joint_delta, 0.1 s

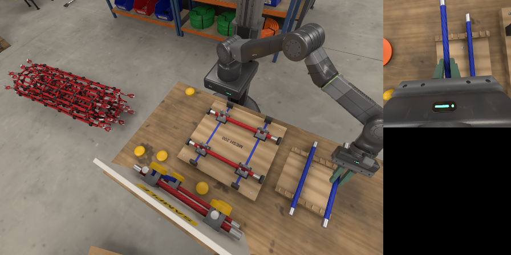R joints -68 65 35 -32 69 75, 508 649 95, 54 1 -84, 2 -100 0, 14. Torso joints 372. Base. Camera 887 381 817, -37 -37 -85, -54 83 -12

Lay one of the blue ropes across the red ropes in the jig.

R514437612490452517486 B500500500
